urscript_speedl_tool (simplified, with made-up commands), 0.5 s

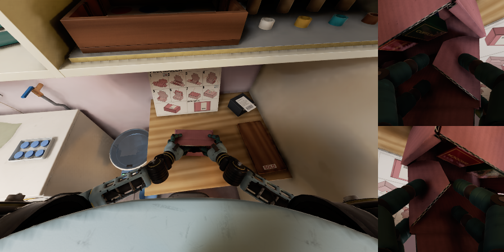R 94 584 273, -32 51 80, -84 24 -49, 30, tips 19 -24 131, 19 22 131, -19 21 130, -19 -23 132. L -33 585 276, 36 51 78, -81 -24 54, 32, tips 19 27 131, 19 -21 130, -19 -21 130, -19 23 131. Base. Head 0 58. Camera 1556, 0 85 53, 100 0 0

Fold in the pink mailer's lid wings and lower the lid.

right: speedl(in_tool([0.001, 0.000, 0.000, 0.00, 0.00, 0.00]), a=5)
right: rq_move(193)
right: set_thumb([0.000, 0.000, 0.000])
right: set_index([0.000, 0.000, 0.000])
right: set_middle([0.000, 0.000, 0.000])
right: set_ring([0.000, 0.000, 0.000])
left: speedl(in_tool([0.016, 0.037, -0.016, 0.00, 0.03, 0.07]), a=5)
left: rq_move(81)
left: set_thumb([0.001, 0.051, 0.003])
left: set_index([0.000, -0.059, 0.004])
left: set_middle([0.000, -0.059, 0.003])
left: set_ring([0.000, 0.060, 0.003])
set_base([0.000, 0.000, 0.000])
set_head([0.00, 0.00])
